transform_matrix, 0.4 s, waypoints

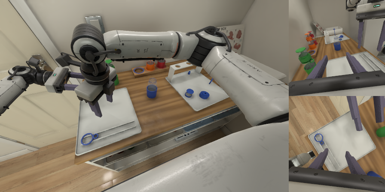R 422 50 1007, 14 17 -98, 77 -64 0, 68. L 581 85 1017, -14 -94 -32, -99 15 0, 72. Base. Head -20 49. Camera 143 -27 1341, 62 -23 -75, -34 -94 0
right matrix: 0.619 0.772 0.143 0.422 0.753 -0.636 0.169 0.050 0.221 0.003 -0.975 1.007; gripper: 0.068
left matrix: -0.044 -0.989 -0.143 0.581 -0.313 0.149 -0.938 0.085 0.949 0.004 -0.316 1.017; gripper: 0.072
base: 0.000 0.000 0.000
head: -0.351 0.849

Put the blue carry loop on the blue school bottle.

right matrix: 0.554 0.824 0.117 0.372 0.808 -0.566 0.162 0.177 0.199 0.005 -0.980 0.927
left matrix: -0.043 -0.989 -0.142 0.581 -0.313 0.148 -0.938 0.085 0.949 0.004 -0.316 1.017
